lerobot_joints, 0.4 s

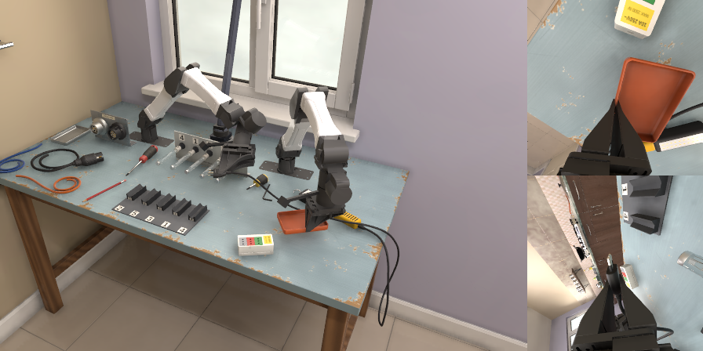R joints 74 44 70 18 143 -52, 365 178 129, 89 20 -40, -40 -4 -92, 14. L joints -33 34 73 72 89 91, 440 490 63, 1 -1 -100, -83 -55 0, 2. Camera 1415 703 853, -80 -29 -53, -36 93 3
{"right_j1.pos": 73.6, "right_j2.pos": 44.3, "right_j3.pos": 69.8, "right_j4.pos": 17.8, "right_j5.pos": 143.2, "right_j6.pos": -51.6, "right_grip.pos": 18, "left_j1.pos": -32.8, "left_j2.pos": 34.3, "left_j3.pos": 73.1, "left_j4.pos": 72.4, "left_j5.pos": 89.4, "left_j6.pos": 90.9, "left_grip.pos": 3}

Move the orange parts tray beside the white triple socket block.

{"right_j1.pos": 73.6, "right_j2.pos": 44.3, "right_j3.pos": 69.8, "right_j4.pos": 17.8, "right_j5.pos": 143.2, "right_j6.pos": -51.6, "right_grip.pos": 5, "left_j1.pos": -32.8, "left_j2.pos": 34.2, "left_j3.pos": 69.4, "left_j4.pos": 76.0, "left_j5.pos": 89.4, "left_j6.pos": 90.9, "left_grip.pos": 0}
